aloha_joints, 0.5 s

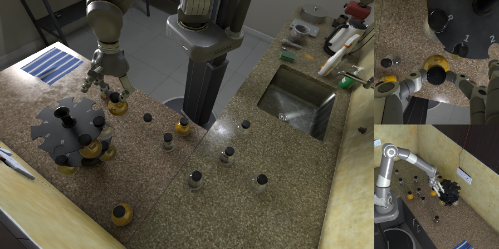R joints -62 25 -51 118 24 47 34, 542 169 273, 17 10 -98, 52 -85 0, 33, tips 0 -30 175, 30 106 172, 0 27 178, -30 102 174. Torso joints 871. Camera 659 682 840, -39 -39 -83, -80 59 10
[-1.079, 0.439, -0.898, 2.057, 0.422, 0.816, 0.600, 0.22, 0.000, -0.030, 0.175, 0.030, 0.106, 0.172, 0.000, 0.027, 0.178, -0.030, 0.102, 0.174, 0.871]

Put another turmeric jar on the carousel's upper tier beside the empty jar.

[-0.945, 0.488, -0.843, 2.009, 0.460, 0.833, 0.476, 0.12, 0.000, -0.015, 0.171, 0.030, 0.105, 0.172, 0.000, 0.004, 0.171, -0.030, 0.100, 0.174, 0.871]
